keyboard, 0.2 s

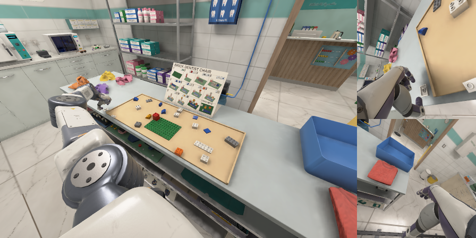R 537 212 -280, 0 100 0, 78 0 62, 96, tips 15 -12 123, 21 106 124, 4 106 125, -13 107 122, -28 104 102. L -533 490 740, -38 92 11, -29 0 -96, 26, tips 16 -19 108, 16 -75 108, 6 -44 73, -10 -40 65, -21 -39 59. Base. Head 52 39. Camera 519, 0 63 78, 100 0 0

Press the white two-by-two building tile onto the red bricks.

L> f9 thumb 0 0 -1 index -1 -1 0 middle 0 0 1 ring 0 0 2 little -1 0 0
